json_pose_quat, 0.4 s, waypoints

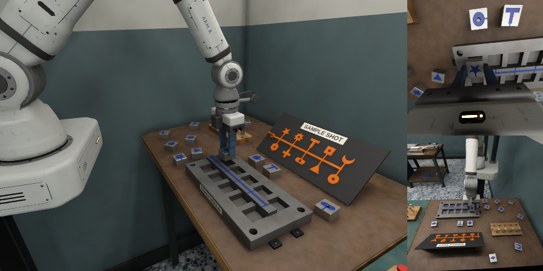R 548 46 77, 1 0 -100, 23 -97 0, 40. Base. Camera 352 -567 400, 18 90 -40, 98 -22 -4
{"arm": {"position": [0.548, 0.046, 0.077], "rotation": [0.001, 0.993, 0.117, 0.004], "gripper": 0.040}, "base": [0.000, 0.000, 0.000]}

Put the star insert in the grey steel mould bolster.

{"arm": {"position": [0.547, 0.045, 0.075], "rotation": [0.001, 0.993, 0.120, 0.004], "gripper": 0.030}}
